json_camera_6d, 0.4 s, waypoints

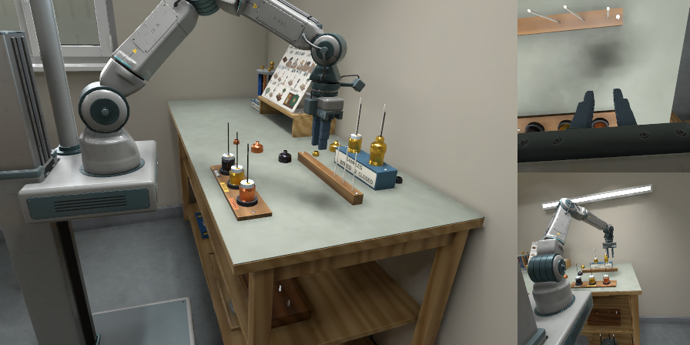R 154 -76 863, -3 92 39, 32 38 -87, 26. Base. Camera 432, 2 -92 -39
{"arm": {"position": [0.154, -0.076, 0.863], "rotation": [0.948, -0.098, 0.302, 0.316, 0.383, -0.868], "gripper": 0.026}, "base": [0.000, 0.000, 0.000]}

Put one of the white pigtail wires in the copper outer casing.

{"arm": {"position": [0.253, -0.081, 0.878], "rotation": [0.949, -0.103, 0.299, 0.315, 0.383, -0.869], "gripper": 0.026}, "base": [0.000, 0.000, 0.000]}
